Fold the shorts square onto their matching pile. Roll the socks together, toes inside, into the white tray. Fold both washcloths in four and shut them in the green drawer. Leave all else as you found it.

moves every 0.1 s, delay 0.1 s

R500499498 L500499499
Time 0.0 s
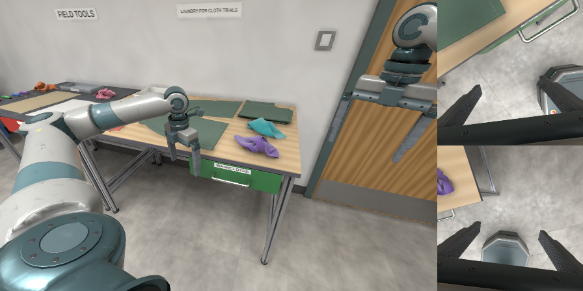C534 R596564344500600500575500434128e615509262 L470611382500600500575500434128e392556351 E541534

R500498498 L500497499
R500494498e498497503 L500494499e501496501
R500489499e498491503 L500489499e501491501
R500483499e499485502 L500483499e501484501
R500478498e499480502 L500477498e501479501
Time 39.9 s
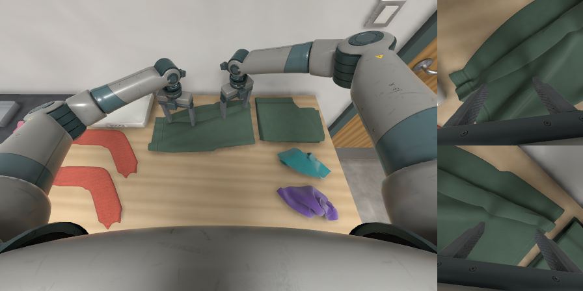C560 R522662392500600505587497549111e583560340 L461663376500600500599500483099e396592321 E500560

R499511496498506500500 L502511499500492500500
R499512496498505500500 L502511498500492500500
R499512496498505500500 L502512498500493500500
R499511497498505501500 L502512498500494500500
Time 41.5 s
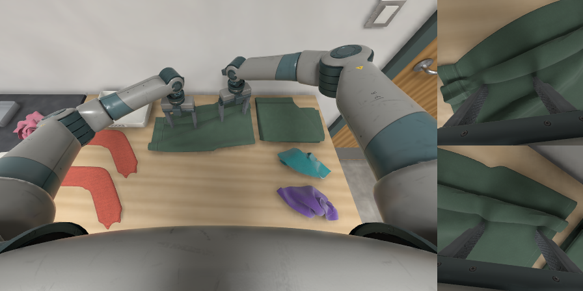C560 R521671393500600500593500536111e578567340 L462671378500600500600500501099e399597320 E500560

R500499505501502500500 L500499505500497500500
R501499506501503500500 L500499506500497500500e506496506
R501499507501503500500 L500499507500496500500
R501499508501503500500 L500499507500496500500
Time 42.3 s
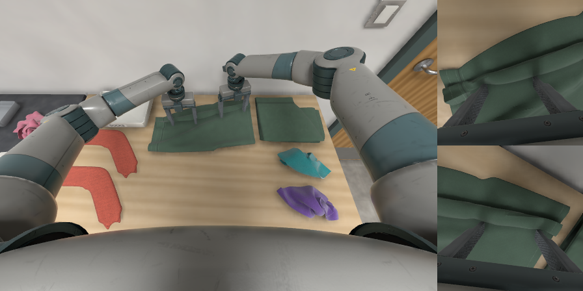C560 R521671398500600501596499530111e574568340 L462671383500600500600500510099e402596322 E500560

R501499511502504500500 L500499510501495500500
R501499511502504500500 L500499510500495500500
R500499511502504500500e487502500 L500499511500495500500
R500498511502504501500 L500499511500494500500
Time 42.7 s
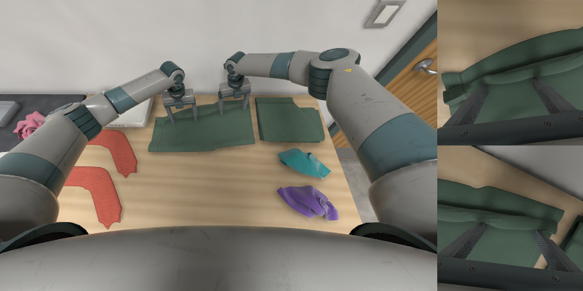C560 R521671402500600503597499525111e572569340 L462671387500600500599500516099e405595324 E500560

R500498512502504501500 L500499511500494500500
R501498511502504500500 L499499511500494501500
R501499511502504500500 L500499511501495501500
R501499511502504500500 L500499511501495500500
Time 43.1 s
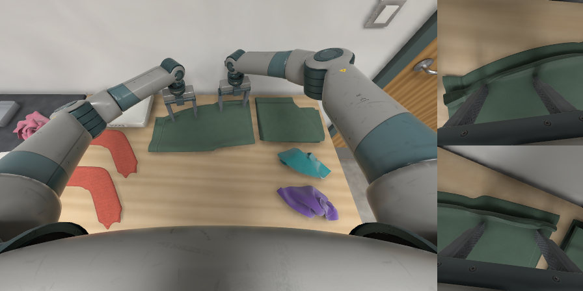C560 R521671407500600505598499520111e569569340 L461671391500600500597500522099e408595325 E500560

R500499510502504500500 L500498511501495500500
R500499510502504500500 L499498511500495500500
R501499509502504500500 L499498510500495500500
R501499509502504501500 L500499510500496500500
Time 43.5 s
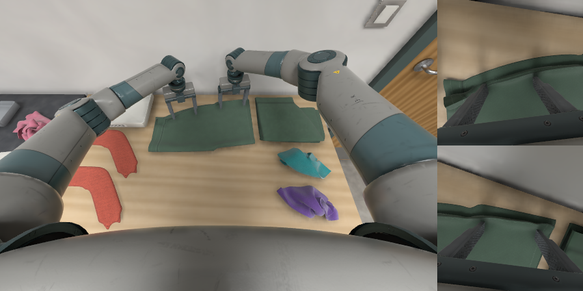C560 R521671411500600507599499515111e565570340 L461671395500600500596500528099e411594327 E500560

R500498508503503501500 L501499509501496500500
R501498508503503500500 L501499509501496500500
R501498506503503500500 L500499508
R501498506 L499499507500497500500
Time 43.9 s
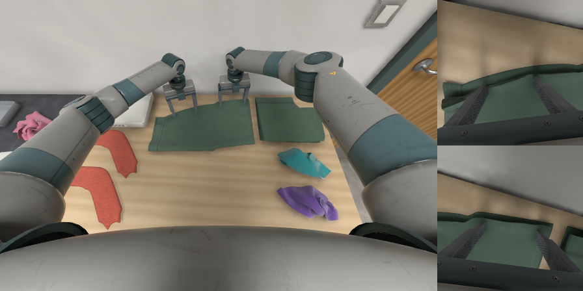C560 R521671414500600510599499512111e564571340 L461671399500600500595500533099e413593328 E500560

R501498505502502500500 L500499506
R500498504502501500500 L500498506500498500500
R500498502502501500500 L501497505
R501496501503501500500 L500496504
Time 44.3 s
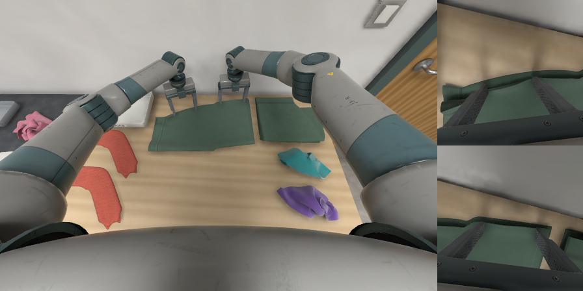C560 R521671416500599512600499510111e563571340 L461671401500600500594500535099e416592329 E500560

R501493501503501500500 L500494504501499500500
R501490501503501501500 L500491504
R501487501503501501500 L501487503
R501485500503501500500 L501485503500499500500
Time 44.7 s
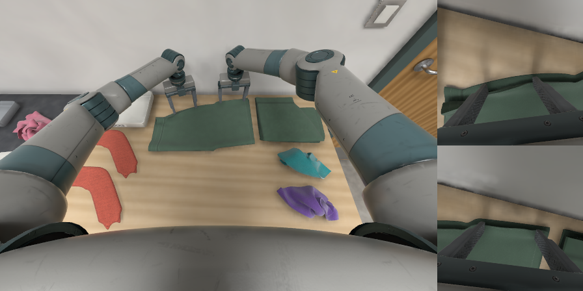C560 R521668417500599515600499508111e566569340 L461668403500600500594499535099e416591330 E500560

R500484500504500500500e505488503 L501484503
R500484500 L500485503
R501489499502500500500 L500489501
hold
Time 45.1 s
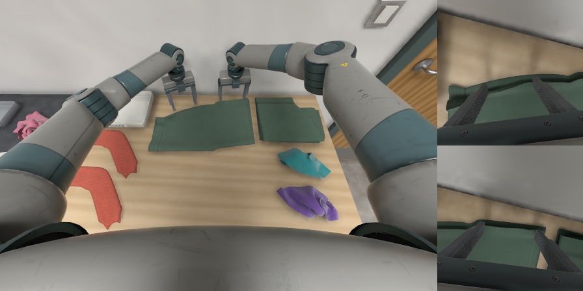C560 R521664417500598519600498508111e569564341 L461664404501600500593499536099e416589331 E500560

R500497498
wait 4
R500498498
hold
hold
hold
R501495499501501500500 L500495500
R501491499502501500500 L500491500
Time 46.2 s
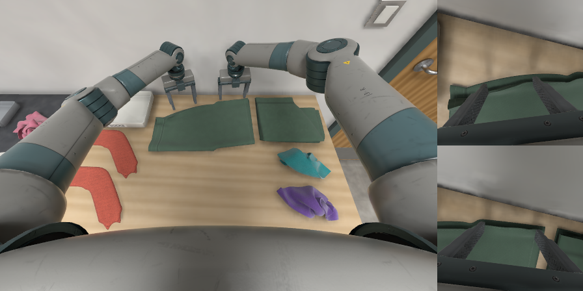C560 R521663417500598519600498508111e569564341 L461664404500600500593499536099e416589331 E500560

R501490499 L501490501
R501492499 L501492500
hold
L500497499
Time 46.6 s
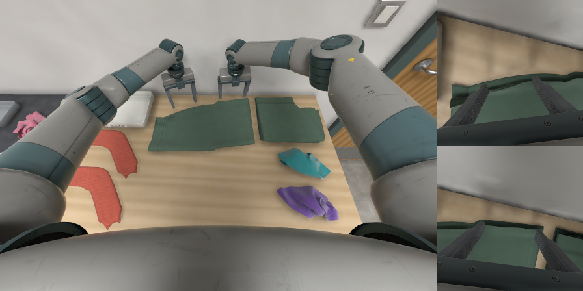C560 R521661417501598521600498507111e571562342 L461661405500600500593499536099e416588331 E500560

R500498499
hold
hold
R500498498 L502499495
R500497498 L505499490500501501495
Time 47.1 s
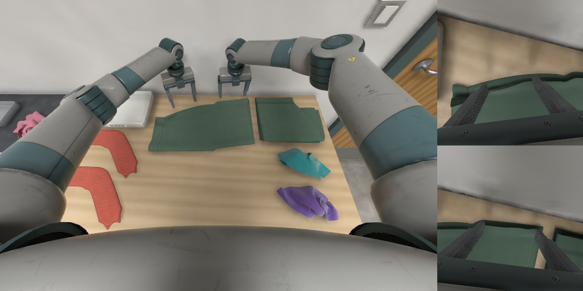C560 R521660417500598520600498507111e571562342 L461661405501600500593499536099e416588331 E500560

R499496497 L510499481500503501500
R499496496 L514499473500505500487e491505495
R498496495 L518499465500506500500
R497497495 L521498460500508500492
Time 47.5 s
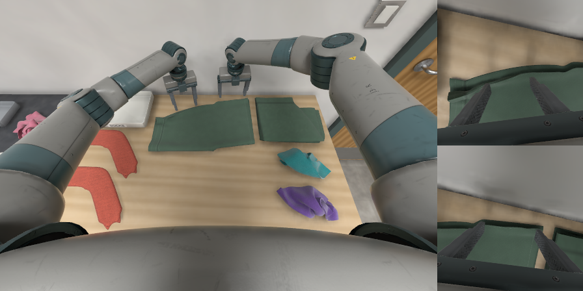C560 R520659417501598521600498507111e571561342 L466661395500600501595500531078e412590329 E500560

R494498494 L525499454500509500500
R491499494501500501491 L527499450499510500492
R486500493501501501500 L528500448499510500500
R482501492500502501489 L528499448499510500493
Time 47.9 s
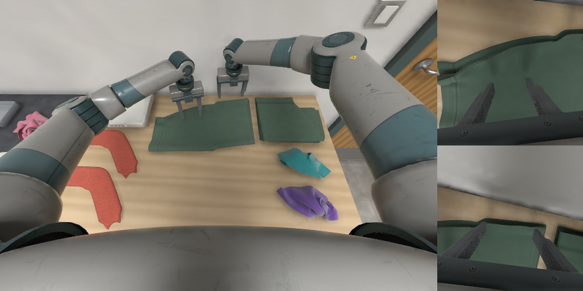C560 R518659415500598521600499507102e571561342 L474661381500600501598500521070e409594326 E500560

R478502491500502500500 L527499448499510500500
R474502490500502500487 L526499450499510500494e501510495
R471502489500502500500e475504500 L524500454499509500500e503509496
R470503489500503501489e474504499 L522499459499508499500e505507498
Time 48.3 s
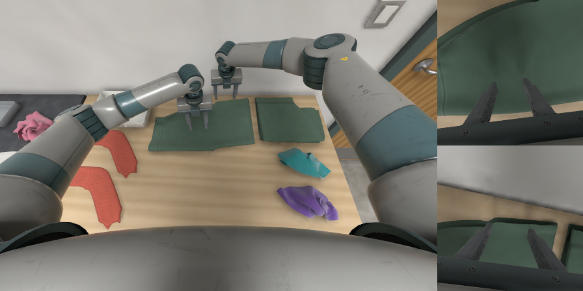C560 R508660412500598521600499504068e565562342 L484661363500600501600500508057e408598323 E500560

R470503489500503501500 L518499466499506500500
R471504489500503501492 L514499472499505500497
R473505490500503501500 L510502480499504500500
R475505491501502501495 L507505485500503500500
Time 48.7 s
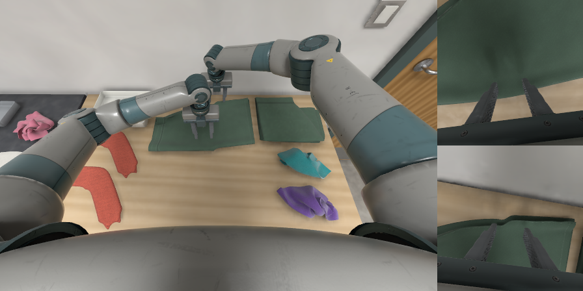C560 R499662410500598521600500501059e557563342 L488661354500600500600500503054e409600323 E500560

R479506491501502500500 L505509489500502500500
R483506491500501500500 L505512490500502500500
R488508492 L504515491
R492511494 L504516492500502500500
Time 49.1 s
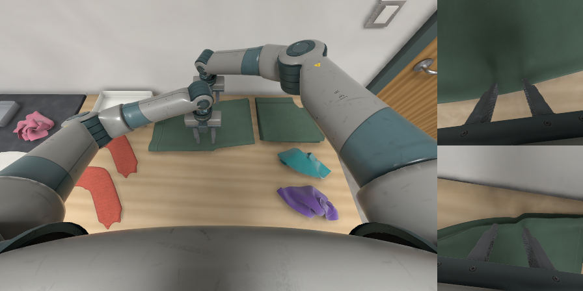C560 R492665407500598521600500499054e552565341 L490666351500600500600500500054e410603321 E500560

R494513495 L503516494
R497514496 L502514496
R499512497 L501511497
R499509497 L501509498500500500497
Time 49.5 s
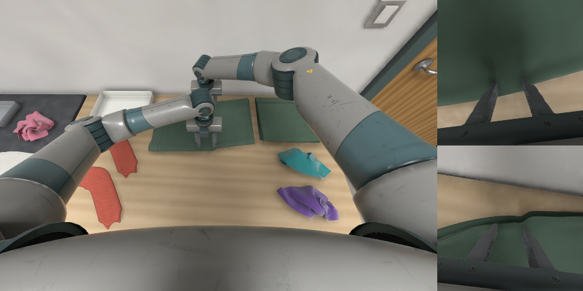C560 R491669406500598521600500499054e549569340 L490670350500600500600500499054e411605320 E500560

R500506498 L501506499500500500508
R500504498 L501505499
R501502498500500500497
hold
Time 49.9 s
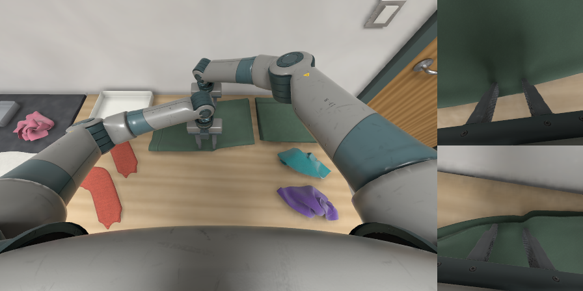C560 R490671406500598521600500499051e548571339 L490672350500600500600500499051e411606319 E500560

hold
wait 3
R501499499501500500494 L500501499500500500493
hold
hold
